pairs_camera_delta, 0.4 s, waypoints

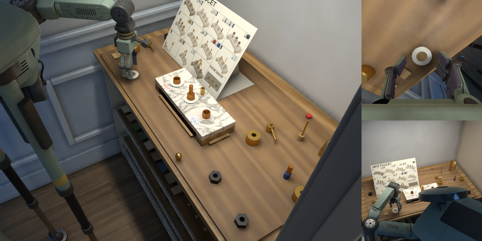R -200 -214 1262, 0 68 73, -26 71 -65, 72. Base. Camera 838, 0 -68 -73

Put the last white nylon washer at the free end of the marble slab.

position x=+0 y=+14 z=+15 rotation rx=+0.1 ry=+0.0 rz=+0.0 | base forward=+0 left=+0 turn_left=+0.0
